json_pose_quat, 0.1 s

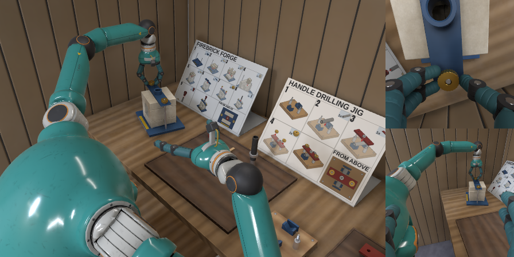R 301 -92 363, 1 99 -14, 100 -2 -1, 126, tips 0 -75 146, 12 74 147, -12 74 147. L 521 576 160, 1 -1 -100, -96 28 -1, 23, tips 0 20 145, 12 -20 146, -12 -20 146. Base. Camera -75 -728 895, 43 70 -57, 85 -53 0
{"right": {"position": [0.301, -0.092, 0.363], "rotation": [0.462, -0.542, -0.527, -0.463], "gripper": 0.126, "thumb": [0.000, -0.075, 0.146], "index": [0.012, 0.074, 0.147], "middle": [-0.012, 0.074, 0.147]}, "left": {"position": [0.521, 0.576, 0.160], "rotation": [0.001, -0.598, 0.801, -0.005], "gripper": 0.023, "thumb": [0.000, 0.020, 0.145], "index": [0.012, -0.020, 0.146], "middle": [-0.012, -0.020, 0.146]}, "base": [0.000, 0.000, 0.000]}

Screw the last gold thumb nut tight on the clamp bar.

{"left": {"rotation": [0.001, -0.636, 0.772, -0.005], "gripper": 0.021, "index": [0.012, -0.015, 0.147]}}
